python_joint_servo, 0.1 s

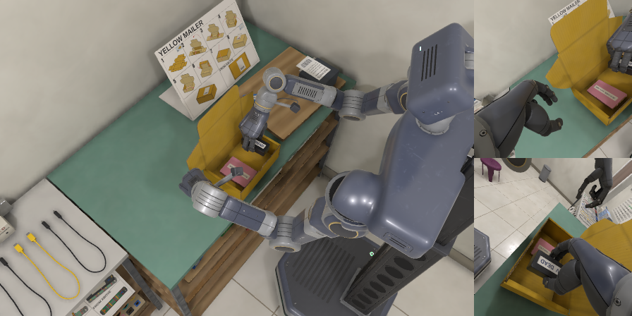R joints 15 41 -45 80 60 -88 -53, 473 -2 882, 0 0 -100, 0 100 0, 36, tips 15 20 124, 24 71 125, 6 72 125, -10 43 56, -22 42 51. L joints 14 28 16 107 29 -108 -26, 473 268 963, 0 -21 -98, -96 26 -6, 36, tips 15 -21 124, 23 -72 125, 6 -72 125, -10 -40 66, -22 -40 59. Torso joints 590. Base. Camera 58 666 2039, 31 -43 -85, -81 -59 0
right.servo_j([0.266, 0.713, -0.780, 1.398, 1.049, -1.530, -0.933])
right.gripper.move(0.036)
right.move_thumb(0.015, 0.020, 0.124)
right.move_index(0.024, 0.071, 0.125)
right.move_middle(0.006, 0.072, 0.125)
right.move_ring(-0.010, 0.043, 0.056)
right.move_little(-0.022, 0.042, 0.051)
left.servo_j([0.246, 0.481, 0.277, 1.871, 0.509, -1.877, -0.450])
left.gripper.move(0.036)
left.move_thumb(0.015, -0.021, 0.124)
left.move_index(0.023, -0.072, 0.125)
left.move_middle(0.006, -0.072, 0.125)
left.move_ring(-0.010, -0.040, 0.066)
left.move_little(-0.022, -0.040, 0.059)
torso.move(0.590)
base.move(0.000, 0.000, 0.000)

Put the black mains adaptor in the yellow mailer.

right.servo_j([0.275, 0.680, -0.813, 1.329, 1.040, -1.454, -1.003])
right.gripper.move(0.021)
right.move_thumb(0.018, 0.049, 0.116)
right.move_index(0.022, 0.057, 0.121)
right.move_middle(0.006, 0.058, 0.120)
left.servo_j([0.246, 0.481, 0.277, 1.871, 0.510, -1.878, -0.449])
left.move_thumb(0.015, -0.022, 0.124)
left.move_index(0.023, -0.071, 0.125)
